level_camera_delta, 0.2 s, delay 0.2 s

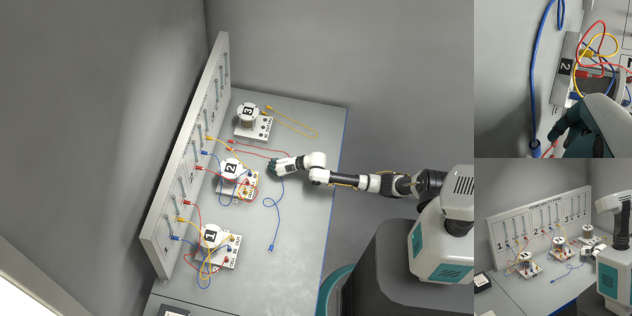R 139 1733 1055, -47 57 67, -82 0 -58, 12, tips 15 27 125, 15 66 125, 6 43 75, -10 40 66, -22 39 60. Base. Camera 1762, -1 85 53, 100 1 0

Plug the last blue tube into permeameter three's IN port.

R500519501t500500500i500500500m499500499r500500500l500500500 B500500500
